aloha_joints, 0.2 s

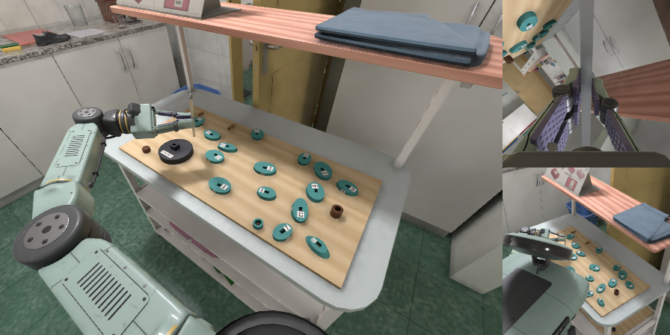R joints -77 87 85 48 11 92 122, 752 329 185, 45 -89 -10, 77 33 55, 13. Torso joints 583. Base. Head 13 44. Camera 236 18 537, 71 16 -69, 22 -97 0
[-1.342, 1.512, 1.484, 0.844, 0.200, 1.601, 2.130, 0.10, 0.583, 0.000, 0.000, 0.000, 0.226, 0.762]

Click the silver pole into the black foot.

[-1.421, 1.486, 1.483, 0.948, 0.171, 1.453, 2.027, 0.00, 0.583, 0.000, 0.000, 0.000, 0.226, 0.762]
